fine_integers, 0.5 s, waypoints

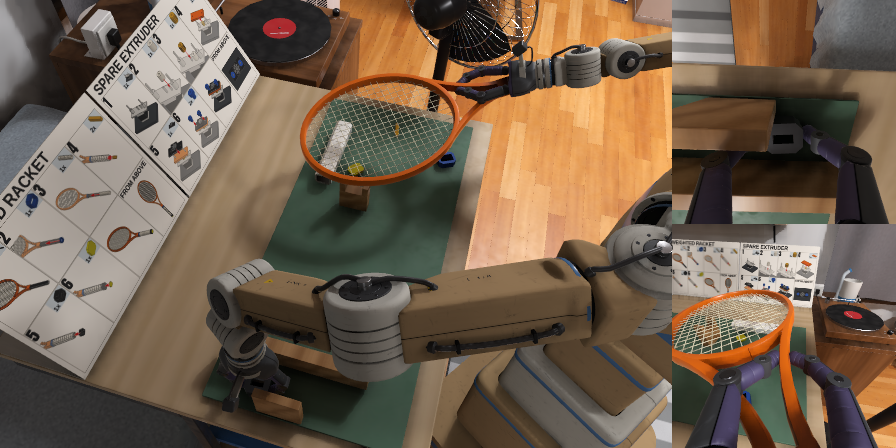R 556 -71 163, 70 63 -35, 67 -74 0, 5, tips 0 -10 145, 0 11 146. L 340 618 29, 0 0 -100, 78 63 0, 40, tips 0 28 146, 0 -29 147. Base. Camera -3 726 975, 45 -36 -82, -62 -78 0
55550,-7096,16273,-21365,-8246,-14864,515,0,-1025,14522,0,1150,14576,34002,61825,2853,13493,28336,-13,3979,0,2767,14647,0,-2872,14724,0,0,0

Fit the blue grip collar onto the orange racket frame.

55547,-7098,16330,-21295,-8159,-14879,0,0,1720,12836,0,-2836,11804,34104,61743,3888,13488,28333,-13,2156,0,1425,14160,0,-754,14029,1,-2,0
